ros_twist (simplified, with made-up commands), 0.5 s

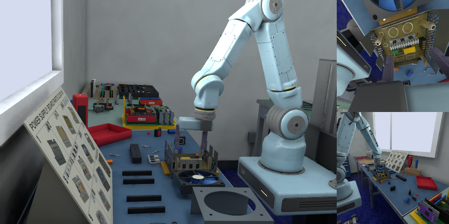R 400 97 89, 2 0 -100, 100 -7 2, 72. Base. Camera 693 1067 411, -18 -96 -21, -98 17 6

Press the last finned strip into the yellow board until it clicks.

twist: {linear: {x: 0.019, y: -0.009, z: 0.044}, angular: {x: 0.00, y: -0.01, z: -0.22}}
gripper: {position: 0.072}
cmd_vel: {linear: {x: 0.000, y: 0.000}, angular: {z: 0.000}}
